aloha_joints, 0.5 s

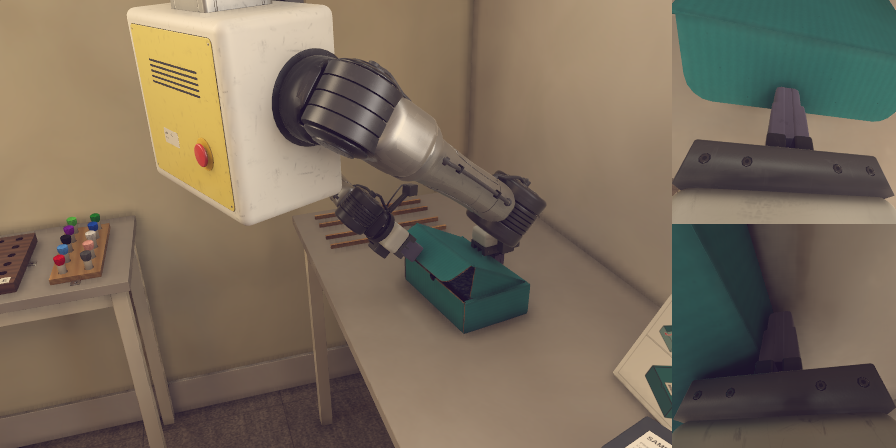R joints 51 9 -75 52 55 -73 -31, 576 -67 845, 0 0 -100, 96 -27 0, 0. L joints 51 21 -107 117 -1 -84 95, 372 -8 938, 67 -19 -71, -27 -96 0, 0. Torso joints 501. Base. Camera -431 -817 1565, 54 72 -44, 78 -62 -6
[0.893, 0.363, -1.862, 2.036, -0.021, -1.467, 1.650, 0.00, 0.897, 0.149, -1.317, 0.905, 0.958, -1.268, -0.533, 0.00, 0.501, 0.000, 0.000, 0.000]

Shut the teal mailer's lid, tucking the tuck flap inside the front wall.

[0.886, 0.334, -1.849, 1.880, -0.025, -1.342, 1.646, 0.01, 0.891, 0.154, -1.321, 0.923, 0.952, -1.268, -0.518, 0.00, 0.501, 0.000, 0.000, 0.000]
